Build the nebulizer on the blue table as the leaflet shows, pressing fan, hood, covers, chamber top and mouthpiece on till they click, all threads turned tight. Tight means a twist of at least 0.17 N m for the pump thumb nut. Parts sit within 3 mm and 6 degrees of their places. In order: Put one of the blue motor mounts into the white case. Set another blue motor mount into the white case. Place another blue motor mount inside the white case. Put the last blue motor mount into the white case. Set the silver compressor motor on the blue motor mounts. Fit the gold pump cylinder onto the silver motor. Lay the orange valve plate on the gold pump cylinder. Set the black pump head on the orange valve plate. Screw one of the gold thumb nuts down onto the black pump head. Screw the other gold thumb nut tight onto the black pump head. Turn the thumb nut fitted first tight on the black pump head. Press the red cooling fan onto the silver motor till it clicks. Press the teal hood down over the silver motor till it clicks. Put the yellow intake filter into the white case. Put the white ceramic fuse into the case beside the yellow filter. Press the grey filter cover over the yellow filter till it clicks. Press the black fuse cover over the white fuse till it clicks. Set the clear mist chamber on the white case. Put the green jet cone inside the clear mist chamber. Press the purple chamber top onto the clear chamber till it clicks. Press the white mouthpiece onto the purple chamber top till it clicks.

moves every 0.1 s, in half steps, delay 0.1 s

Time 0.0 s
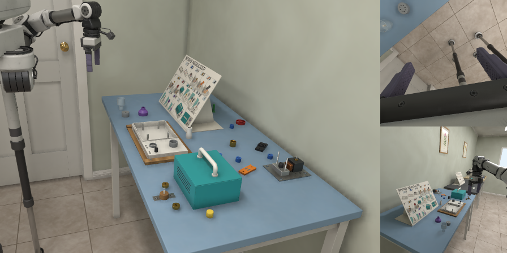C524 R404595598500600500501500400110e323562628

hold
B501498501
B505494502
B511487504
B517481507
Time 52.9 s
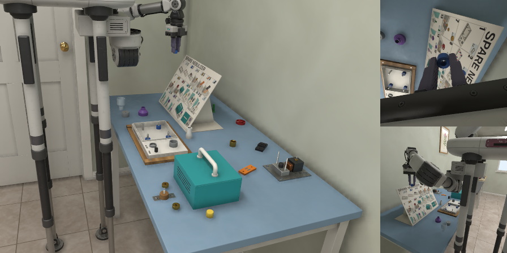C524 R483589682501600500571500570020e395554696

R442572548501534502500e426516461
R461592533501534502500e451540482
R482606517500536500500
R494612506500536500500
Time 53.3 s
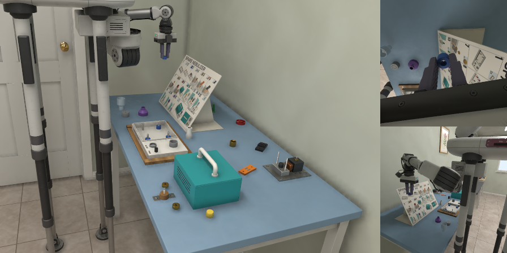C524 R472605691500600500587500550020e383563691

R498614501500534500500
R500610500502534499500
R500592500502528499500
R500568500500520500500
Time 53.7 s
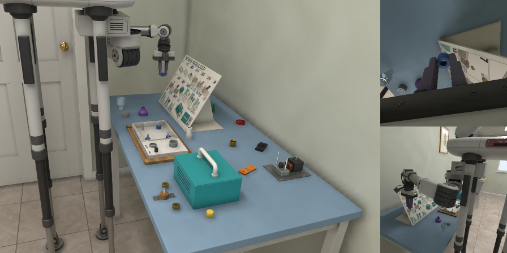C524 R472629691500600500596500527020e382576693

R500538500500510500500
hold
hold
hold
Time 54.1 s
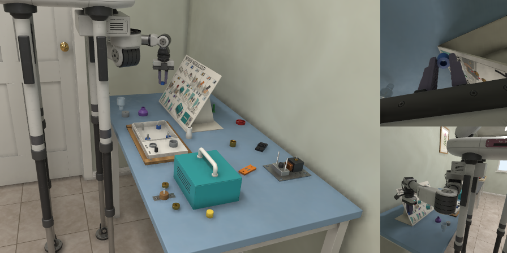C524 R472635691500600500598500520020e382579693

hold
hold
B499498500
B497494501
B495490503
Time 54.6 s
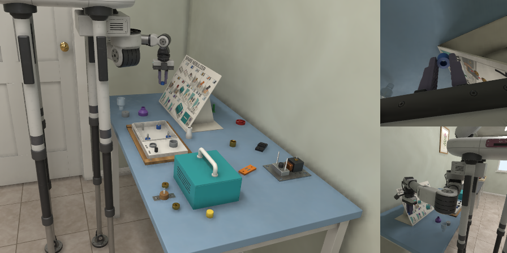C524 R472635690500600500598500521020e382579692

B494486504
B492482504
B491478505
B489475506
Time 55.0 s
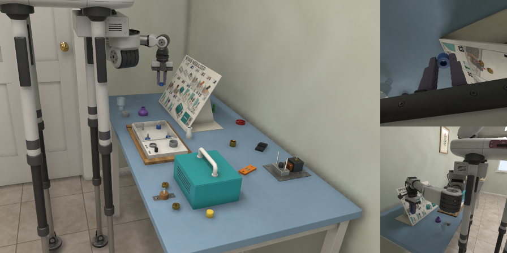C524 R470635684500600500598500522020e380579684

B487472507
B486468507
B485465508
B484463509
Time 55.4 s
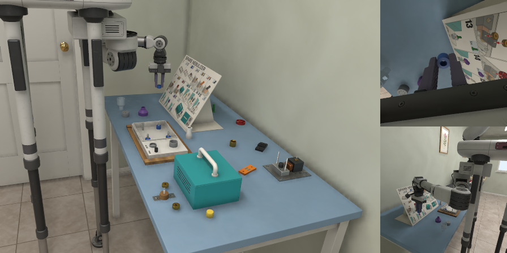C524 R468635671500600500597500524020e378579670

B482461510
B481458510
B481457510
B481456510
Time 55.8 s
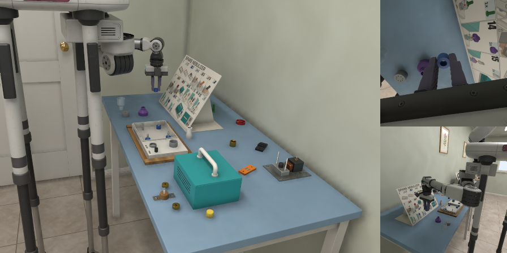C524 R465635655500600500596500527020e375579651

B480455511
B480454511
B480454511
B480454511
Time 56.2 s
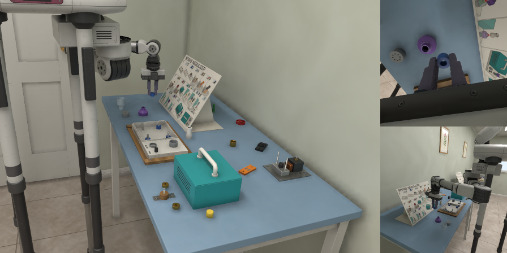C524 R463635636500600500595500530020e373579630

B480454511
B480455510
B481457510
B482459510
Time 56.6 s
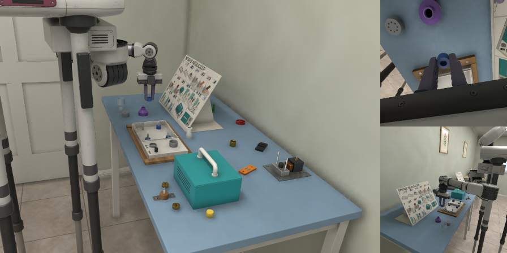C524 R461635618500600500595500533020e371579609

B483461509
B484463509
B485466508
B486469508
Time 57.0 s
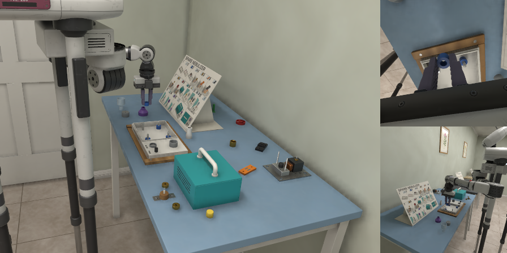C524 R460635603500600500594500535020e371579591

B487472506
B489475506
B491479505
B492483504
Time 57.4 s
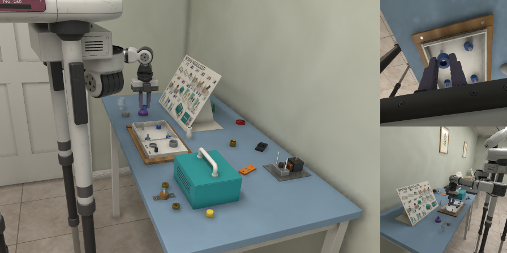C524 R459635593500600500593500537020e370579579

B494487503
B496491502
B498495501
hold
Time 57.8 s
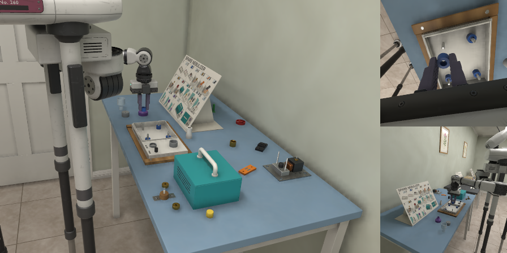C524 R459635589500600500593500537020e370579575

hold
hold
hold
hold
R499522498
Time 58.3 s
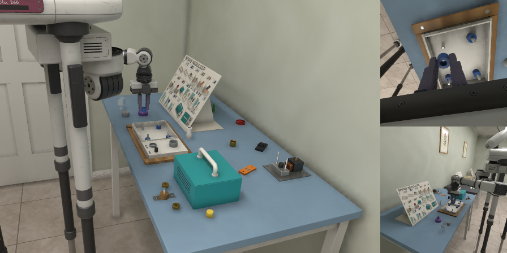C524 R459635589500600500593500537020e370579575

R498546497
R498554497
R498548497
R501530497
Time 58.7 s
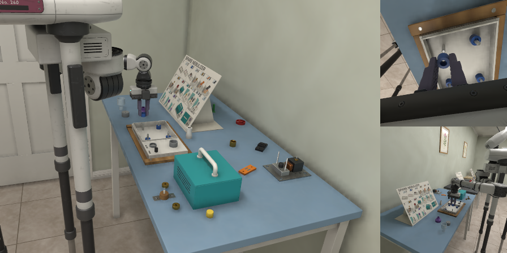C524 R459644588500600500593500537020e370584574

hold
R500500500
hold
hold
R500504500
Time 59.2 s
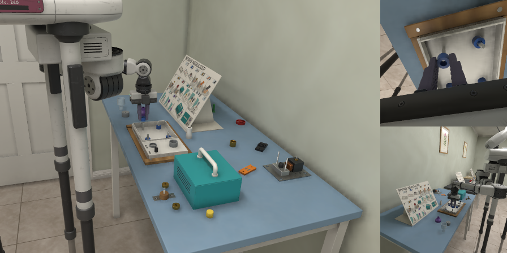C524 R459646588500600500593500537020e370584574

R499508503
R499510503
R500512500
R500516500
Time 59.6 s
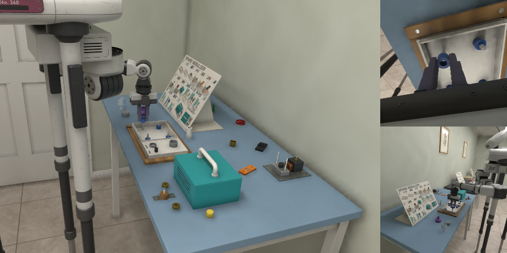C524 R459648588500600500593500537020e370585574

R500520500
R500524500
R500528500
R501530502
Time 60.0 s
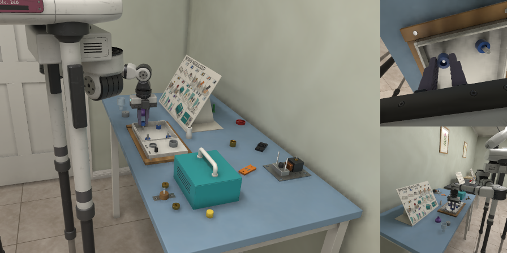C524 R459653588500600500593500537020e370587574

R500530500
R500524500
R500516500
hold
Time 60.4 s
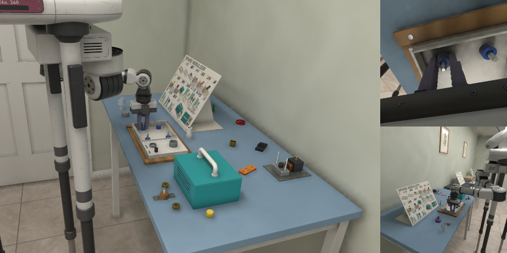C524 R459658588500600500593500537020e371590574

hold
R500502500501500502510
R500500500501500502509
R500500500500500500500
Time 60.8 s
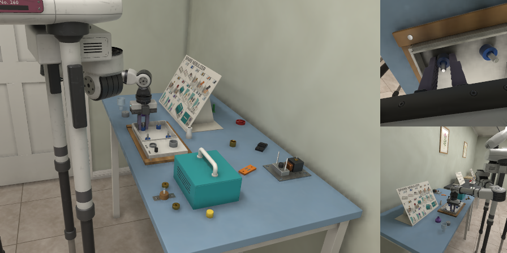C524 R459658588500600500593500537030e371589575

hold
hold
hold
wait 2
R500488500e499504498
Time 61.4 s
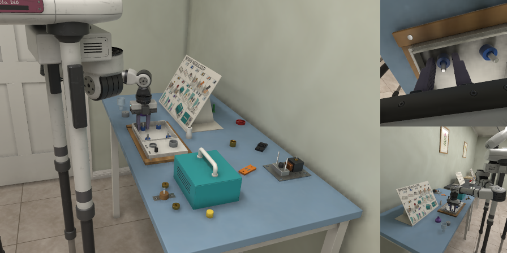C524 R459658588500600500593500538029e371589575

R502470499500502500500e500494500
R510440494500510500500
R522416490500520500500
R549418482500528500500
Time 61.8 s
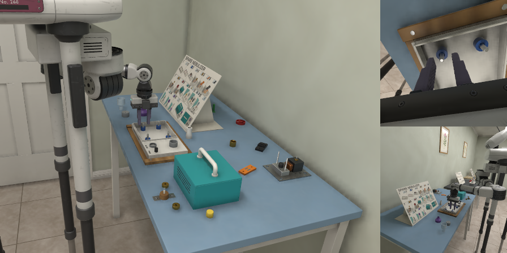C524 R461647588500600500595500531029e372584576

R575434470500532500500
R595460461500532500500
R603482459500532500500
R607496459500532500500
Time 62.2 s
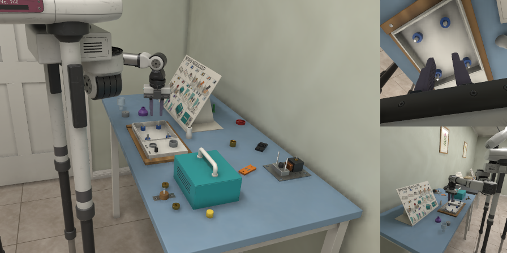C524 R479637580500600501600500508029e390579590

R606498457500532500500
R606500457500532500500
R606500457499534498535e627508535
R606500457499532498500
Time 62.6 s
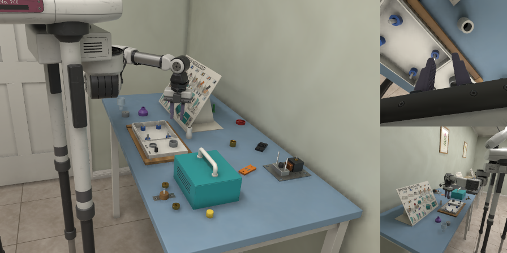C524 R502637572500600500599501484029e417578601

R606500457499532498500
R606500457500532500500
R605500458500532500500
R605500458500532500500
